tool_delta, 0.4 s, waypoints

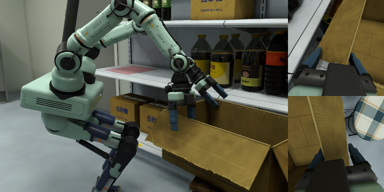R 132 377 1030, 3 98 -20, -77 -10 -63, 78. L 341 372 1349, 65 68 -33, -61 21 -77, 91. Camera 949, -1 25 97, 100 2 0

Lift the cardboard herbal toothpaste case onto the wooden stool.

R503512504496501501497 L496484501505499500497
